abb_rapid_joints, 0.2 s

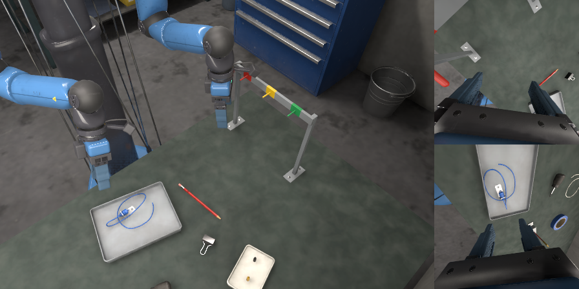R joints -30 -19 123 -23 -94 121, 357 -157 155, 32 -27 -91, 94 -3 34, 50. L joints 3 -11 125 0 -106 -137, 383 228 182, 14 0 -99, 70 -70 10, 94. Torso joints 809. Camera 894 -196 883, -48 38 -79, 61 79 1
T_ROB_R: MoveAbsJ [-29.8,-18.6,122.5,-23.0,-94.5,120.5], vmax, fine, tool0;
T_ROB_R: g_MoveTo 49.5;
T_ROB_L: MoveAbsJ [2.6,-11.0,124.6,0.3,-105.6,-137.2], vmax, fine, tool0;
T_ROB_L: g_MoveTo 94.0;
Set_torso [809.0];

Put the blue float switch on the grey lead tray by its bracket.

T_ROB_R: MoveAbsJ [-31.3,-21.2,126.5,-24.6,-93.2,122.3], vmax, fine, tool0;
T_ROB_L: MoveAbsJ [2.7,-10.9,124.4,0.3,-105.6,-137.3], vmax, fine, tool0;
